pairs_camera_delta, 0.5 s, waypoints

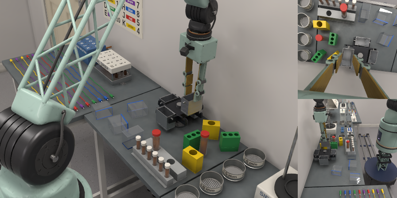R 175 -26 1369, -2 84 55, -58 -46 68, 43. Camera 913, 1 -84 -54

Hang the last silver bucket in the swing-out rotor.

position x=+3 y=+24 z=+14 rotation rx=-0.6 ry=+0.5 rz=-0.4 grip=-9
